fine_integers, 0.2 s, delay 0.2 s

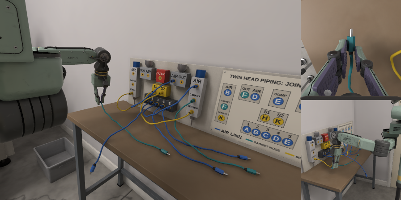R 598 333 94, 6 20 -98, 96 -28 0, 13. Base. Camera 166 -353 353, 76 58 -29, 63 -77 8
59781,33303,9367,-24076,-18064,-2506,1350,0,0,0

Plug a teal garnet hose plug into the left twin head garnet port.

62634,32716,14418,-28235,-11541,-2913,0,24,5,-4
